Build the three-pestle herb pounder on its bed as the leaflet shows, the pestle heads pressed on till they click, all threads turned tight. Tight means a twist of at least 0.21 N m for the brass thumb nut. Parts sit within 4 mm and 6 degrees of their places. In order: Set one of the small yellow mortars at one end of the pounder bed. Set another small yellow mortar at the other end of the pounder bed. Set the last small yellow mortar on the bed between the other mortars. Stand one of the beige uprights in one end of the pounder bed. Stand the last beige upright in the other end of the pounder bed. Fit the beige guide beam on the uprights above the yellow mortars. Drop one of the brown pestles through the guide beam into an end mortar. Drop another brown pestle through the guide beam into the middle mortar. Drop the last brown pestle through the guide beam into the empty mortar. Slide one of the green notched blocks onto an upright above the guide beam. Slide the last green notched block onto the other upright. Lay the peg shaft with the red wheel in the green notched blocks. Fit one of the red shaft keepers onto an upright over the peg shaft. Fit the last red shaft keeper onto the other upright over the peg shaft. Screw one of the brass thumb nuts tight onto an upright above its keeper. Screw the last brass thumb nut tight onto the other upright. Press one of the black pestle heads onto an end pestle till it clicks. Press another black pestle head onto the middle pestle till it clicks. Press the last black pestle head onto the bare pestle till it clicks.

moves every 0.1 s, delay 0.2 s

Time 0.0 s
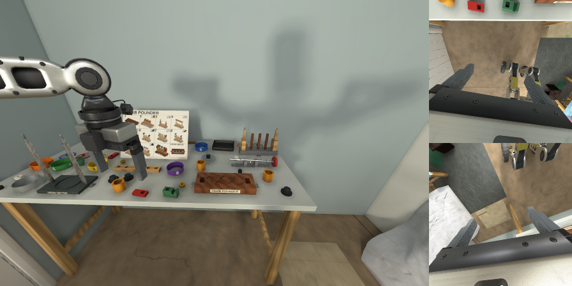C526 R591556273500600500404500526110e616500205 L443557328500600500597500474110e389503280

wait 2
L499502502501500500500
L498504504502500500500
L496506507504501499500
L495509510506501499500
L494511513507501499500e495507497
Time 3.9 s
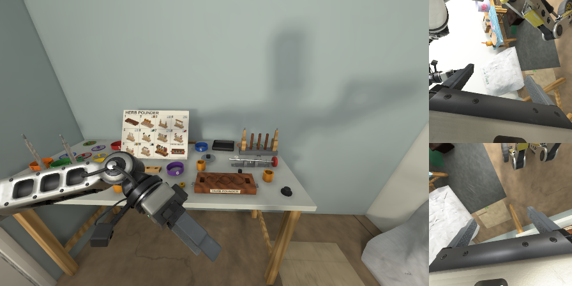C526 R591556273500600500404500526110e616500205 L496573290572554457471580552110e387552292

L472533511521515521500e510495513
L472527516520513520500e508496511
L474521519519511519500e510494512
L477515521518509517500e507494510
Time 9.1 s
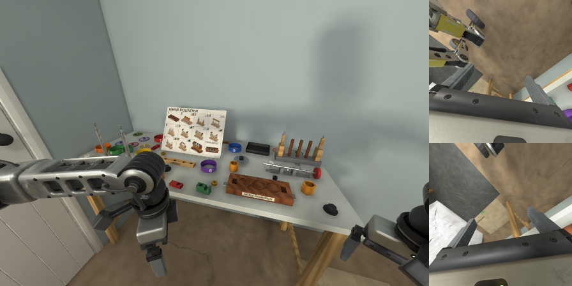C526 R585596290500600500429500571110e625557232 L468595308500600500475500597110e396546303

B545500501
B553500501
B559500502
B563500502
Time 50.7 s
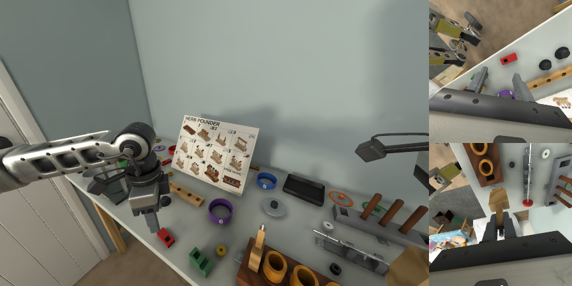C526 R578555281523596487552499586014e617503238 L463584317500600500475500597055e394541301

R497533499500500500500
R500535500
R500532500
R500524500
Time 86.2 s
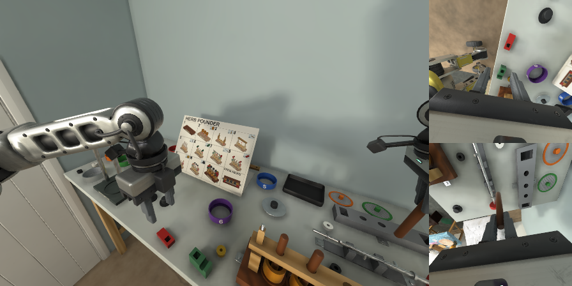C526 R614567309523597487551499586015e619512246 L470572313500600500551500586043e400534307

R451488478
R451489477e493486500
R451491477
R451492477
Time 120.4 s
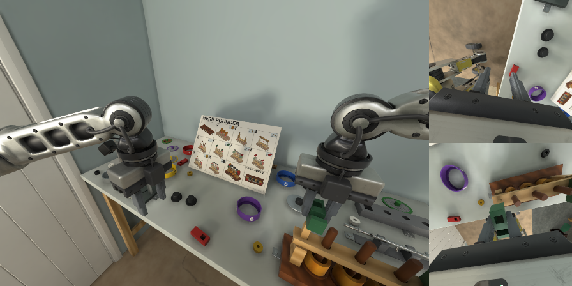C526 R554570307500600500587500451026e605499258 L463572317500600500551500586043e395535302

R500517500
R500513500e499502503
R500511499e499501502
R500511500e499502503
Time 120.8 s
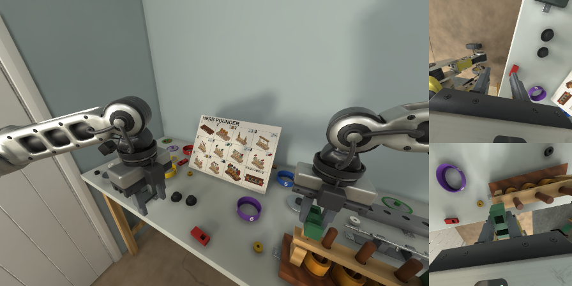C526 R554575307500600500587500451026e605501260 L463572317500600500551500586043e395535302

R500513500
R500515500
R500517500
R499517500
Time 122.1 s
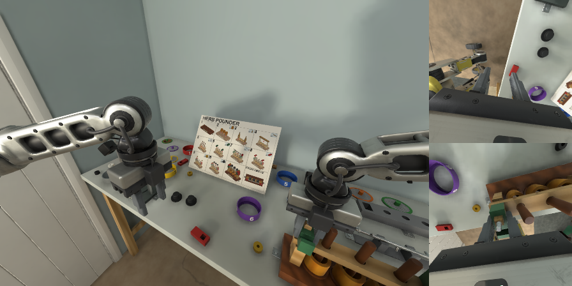C526 R553588307500600500587500451026e605505264 L463572317500600500551500586043e395535302

hold
R500494500
R500483500
R500473500
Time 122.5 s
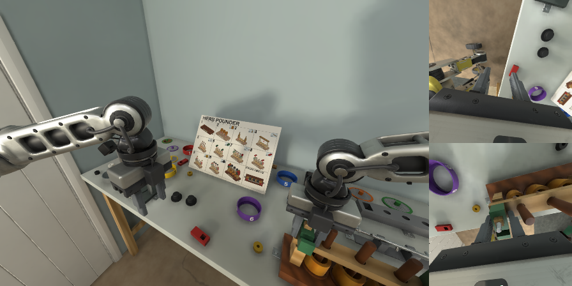C526 R553588307500600500587500451034e605506264 L463572317500600500551500586043e395535302

R500467500 L500500500
R503468500500499500500
R507475500500497500500
R517485500500494500500
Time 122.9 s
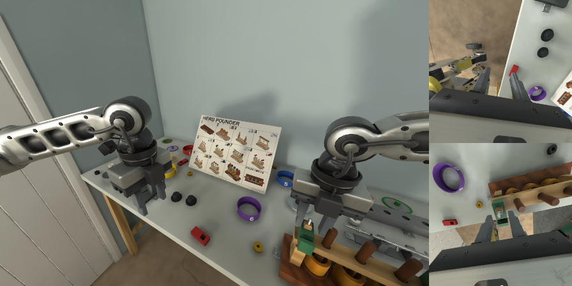C526 R554577307500600500587500451034e605502261 L463572317500600500551500586043e395535302

R530493500500490500500e515504482
R543499499500485500488
R550504499501480499500
R553509499501477499500
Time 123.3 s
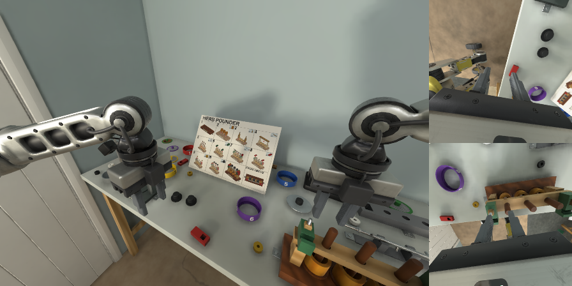C526 R563571307500600500593501462034e609502254 L463572317500600500551500586043e395535302

R554511499501475499500
R554512499501474500500
R553513499501472500500
R552514499501471499500
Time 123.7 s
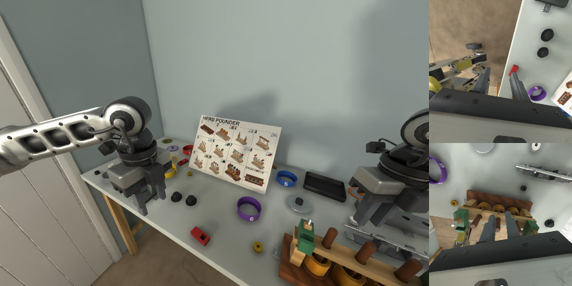C526 R586574306500600502600500496022e619511243 L463572317500600500551500586043e395535302

R552515499501471499500
R551517500501471500500
R551518500501472500500
R550519499501472500500
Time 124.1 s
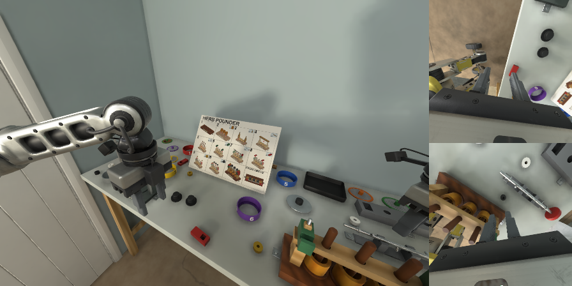C526 R609581306498600503593500537022e625520234 L463572317500600500551500586043e395535302

R549520499501473500500
R548522499501476500500
R545523499501478500500
R537523499501482500500
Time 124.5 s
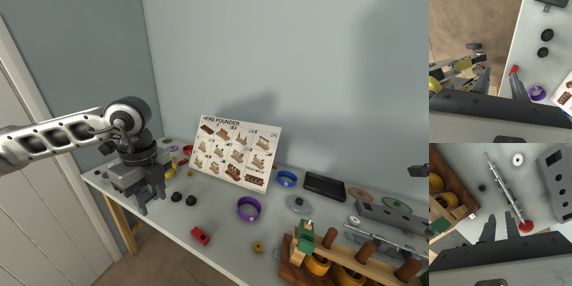C526 R631589305496600503571500570022e627526232 L463572317500600500551500586043e395535302

R528522500501486500500
R518519500500491499500
R509514501500494499500
R503508500
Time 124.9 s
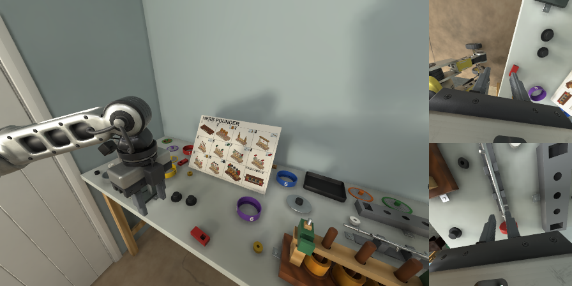C526 R645599305495600503553500585022e627530235 L463572317500600500551500586043e395535302

hold
R500500500500500500500
R500500500
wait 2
R500508501
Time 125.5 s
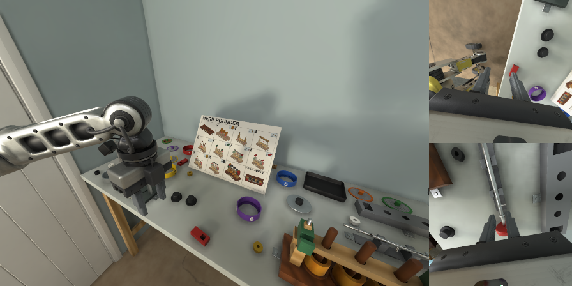C526 R647602305495600503549500587022e626531236 L463572317500600500551500586043e395535302

R500515501
R500519501
R500519501500500499500
R500515500
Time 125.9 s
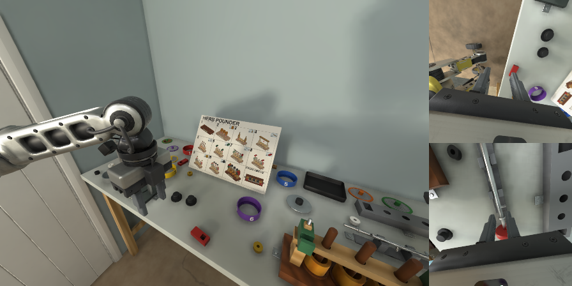C526 R647606305495600503549500587022e626532237 L463572317500600500551500586043e395535302

R500509500
R500505500
R499504500500500500479
R500503500
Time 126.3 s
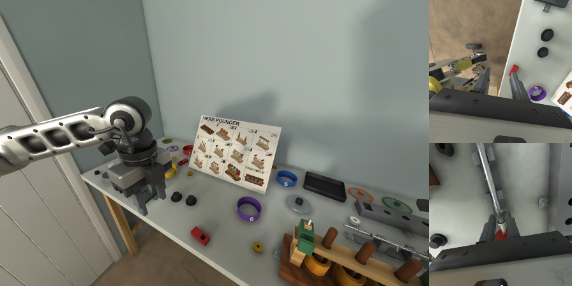C526 R647612305496600503549499587022e626535239 L463572317500600500551500586043e395535302

hold
R500502500
hold
hold
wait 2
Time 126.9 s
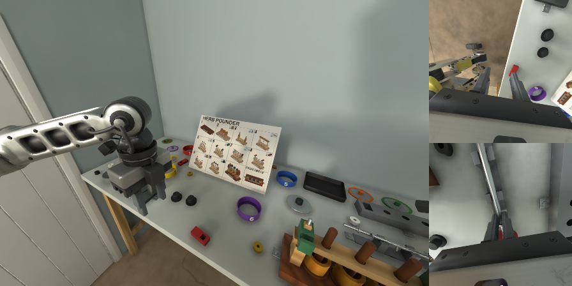C526 R647613305496600503549499587009e626535239 L463572317500600500551500586043e395535302

R500491500e500493501
R500478500
R500462501
R500453500
R500449500
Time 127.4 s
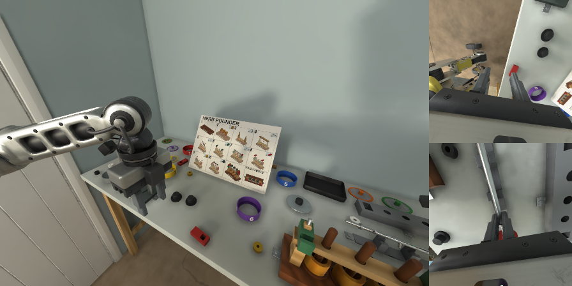C526 R647607305496600503549500587009e626532238 L463572317500600500551500586043e394535302

R500450500
R500456500
R497463499
R488471495
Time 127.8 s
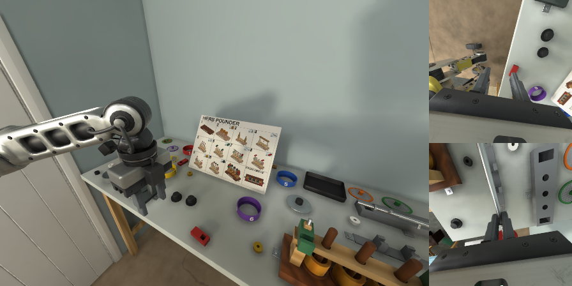C526 R647586305496600503549499587009e626527235 L463572317500600500551500586043e395535302

R477477490
R466482485499500499500e502496479
R457485482e502498478
R452489479e502501478
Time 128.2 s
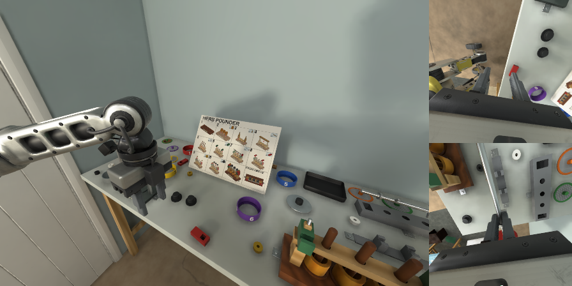C526 R640574302497600503549499587009e626524231 L463572317500600500551500586043e394535302

R450492478499500500500e502504481
R450495478
R450497479499499499500
R450500479
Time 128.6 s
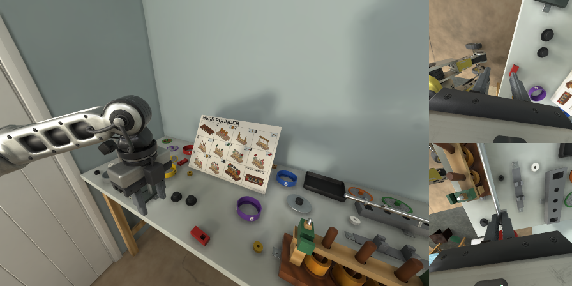C526 R619569293498600502549499587009e627524222 L463572317500600500551500586043e395535302

R452503480499500500500
R458507482
R465511485499500500500
R477515490
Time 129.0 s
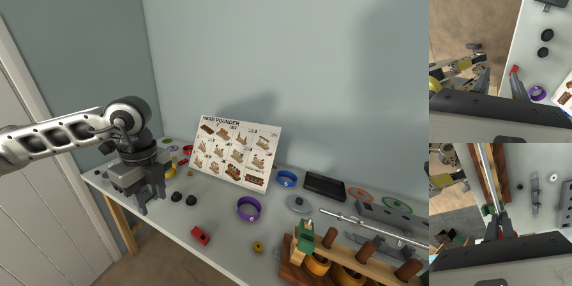C526 R599570285500600501549499587009e627525219 L463572317500600500551500586043e395535302

R488517496
R496516498
R499511500
R500506500
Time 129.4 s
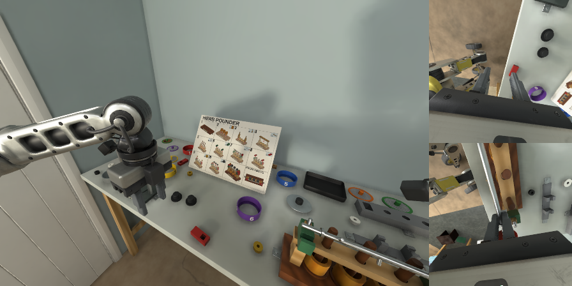C526 R590576281500600500549500587009e628526219 L463572317500600500551500586043e395535302

hold
hold
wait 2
R500504500
R499508500e500498500
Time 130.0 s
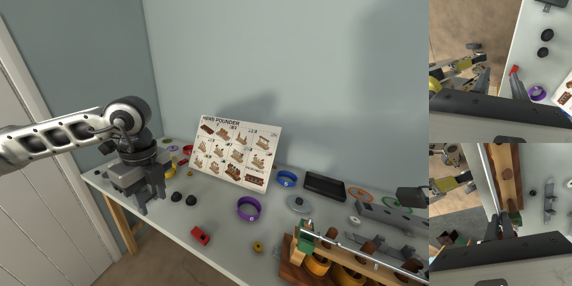C526 R590579281500600500549500587009e628527219 L463572317500600500551500586043e395535302

R499510500
R500508500
R500508499
R500507500
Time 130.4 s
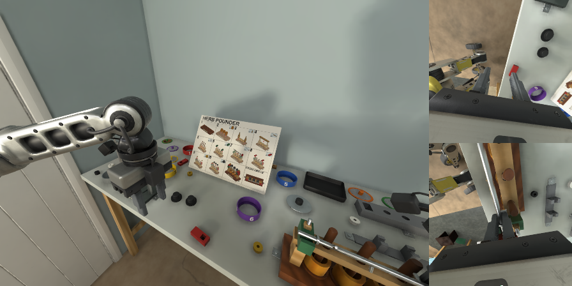C526 R590582281500600500549500587009e628527219 L463572317500600500551500586043e395535302

R500505500
R500502500
hold
hold
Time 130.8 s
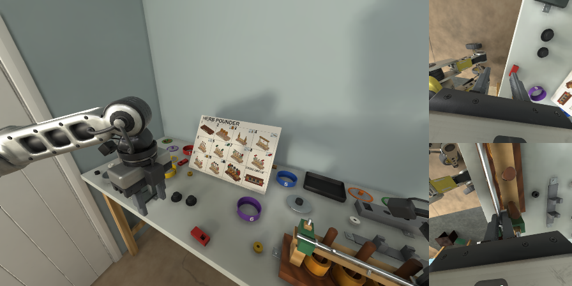C526 R590584281500600500549500587009e628528219 L463572317500600500551500586043e395535302

R500502500500500500510 L497491500
R500501500500500500505 L493482501
R500491500 L485477501
R500479500 L478476501
R498474500 L477479501
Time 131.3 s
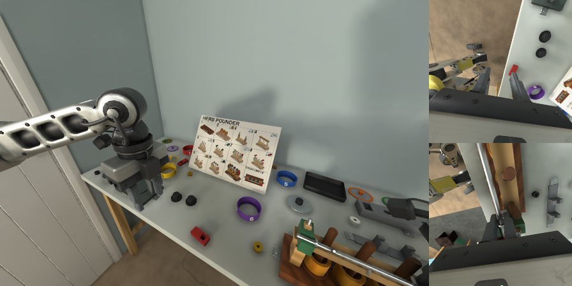C526 R590584281500600500549500587014e628528219 L461567317500600500551500586043e394534302

R496476500500500501524 L480486502
R486483500 L485494502
R473491500500501501500 L491499501
R459498501501501501500e494479523 L496501500
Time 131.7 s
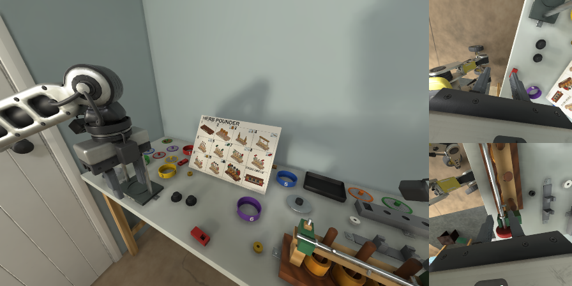C526 R589574281499600501549500587039e628526219 L452560318500600500551500586043e389532296

R450503503501501502500e490474532
R446506506501502503500e486475540 L500501500
R445509509502502504500e481477545
R445511512502502504500
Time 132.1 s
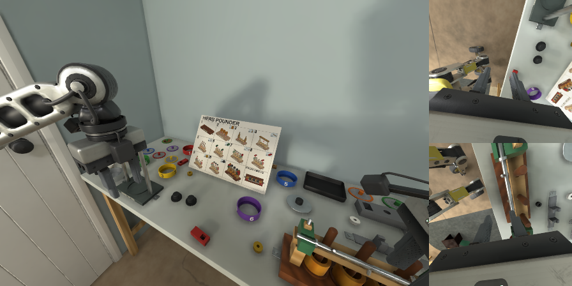C526 R571573282498600502550500586038e625517229 L450560318500600500551500586043e388532295

R446512514502502504500
R446514516502502504500
R447515519503503504500e465491548
R449515521503503505500e462495544
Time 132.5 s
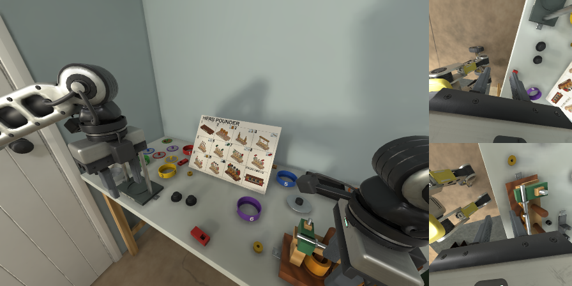C526 R547578287493600504553500585038e615508250 L450560318500600500551500586043e388532295

R450516523502502505500e461501541
R451517525503502504500
R453519527503502504500
R454519529503503504500
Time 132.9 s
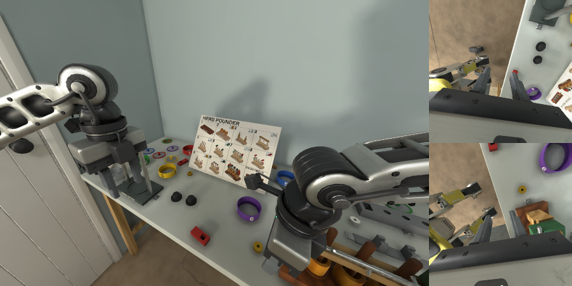C526 R526585296488599507556501583038e599506270 L450560318500600500551500586043e388532295

R456520531503503504500
R458522533503502504500
R461524534503502503500
R464526534502502503500e464521517
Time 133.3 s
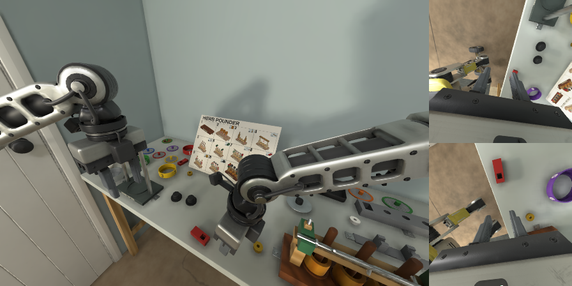C526 R506593308484598511559501581038e582511284 L450560318500600500551500586043e388532295

R469527532502501503500e467524514
R477526527502501502500
R485524520502501501500
R492518512502501501500
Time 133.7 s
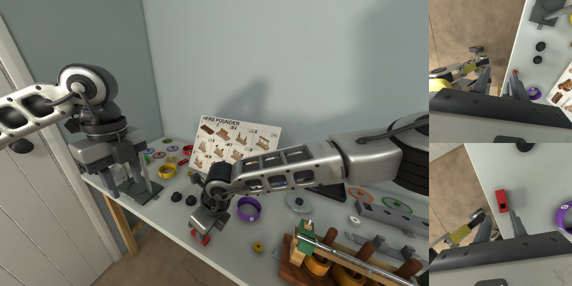C526 R492605321480597514561501579038e567521292 L450560318500600500551500586043e388532294

R497512506
R499506503
hold
hold
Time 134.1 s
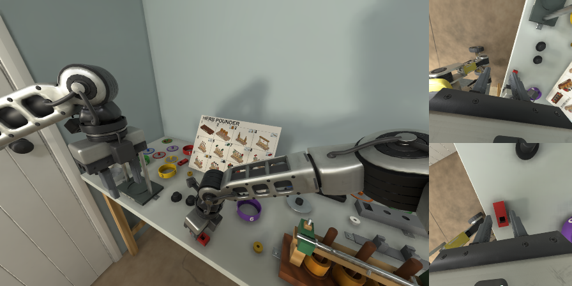C526 R488611326480597515562501579038e561528294 L450560318500600500551500586043e388532294

R501500500
hold
hold
hold
R500508500
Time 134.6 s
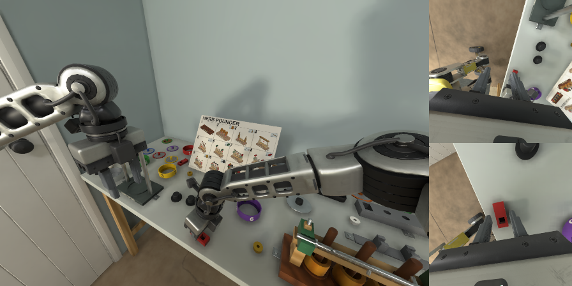C526 R488612326479597516562500579038e561529294 L450560318500600500551500586043e388532294

R500515499
R500515499
R500510500
R500506500
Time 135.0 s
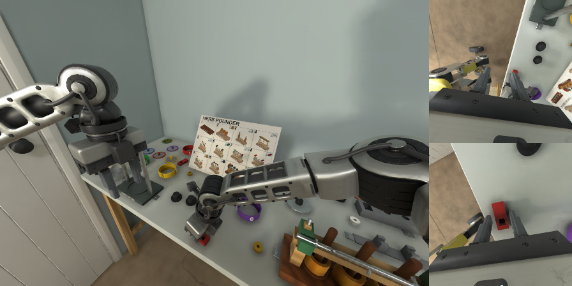C526 R488616326480597516562500579038e561530294 L450560318500600500551500586043e388532294

R500504500500499500462
hold
R500502500500500500500
hold
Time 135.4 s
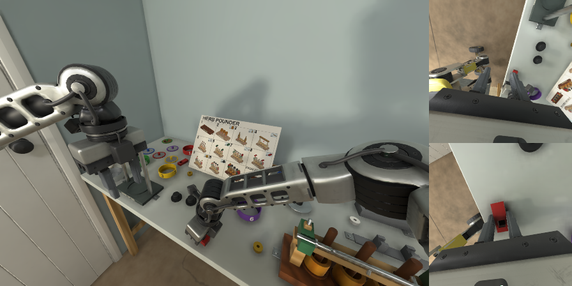C526 R488618326479597515561500579025e560532294 L450560318500600500551500586043e388532294

hold
R501491500500498500500
R503479499500495500500
R509466497500488500500
R517460494500481500500
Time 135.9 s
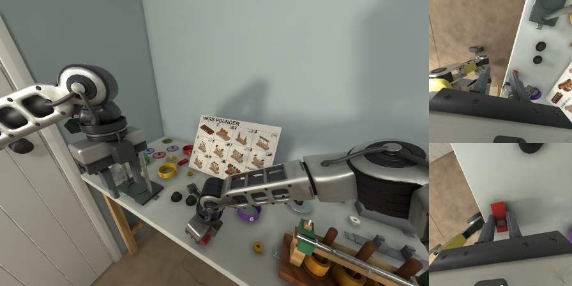C526 R489616326479597515560500580025e561532294 L450560318500600500551500586043e388532294

R526458492500475500500
R532460490500471500500
R536464488499468500500
R539467487499466499500
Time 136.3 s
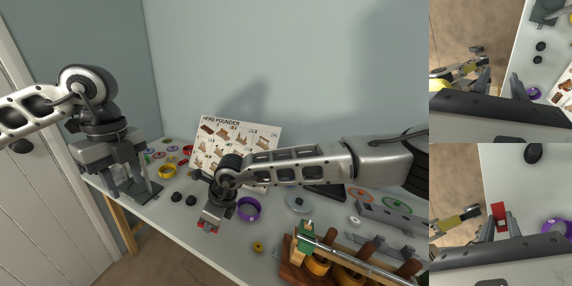C526 R497599323475597509533500594025e572524291 L450560318500600500551500586043e388532294

R540470487499465499500
R541472487500465500500
R542474487500466500500
R544475487499466500500
